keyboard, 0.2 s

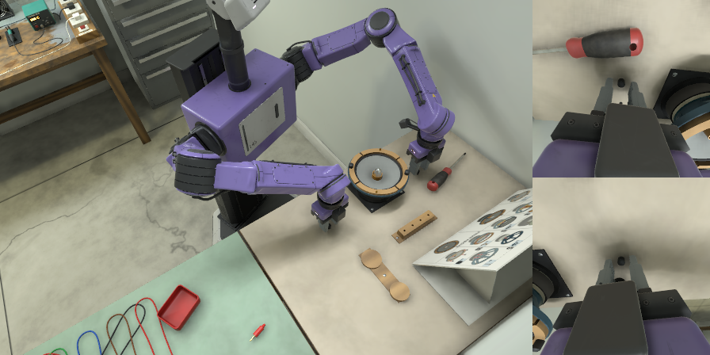R 85 973 542, 0 100 0, -80 0 -59, 30. L 383 972 723, 0 100 0, -90 0 -45, 30. Base. Camera 1000, -8 80 59, 99 10 0

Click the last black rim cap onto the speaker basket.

R> f8 L> f8 s1
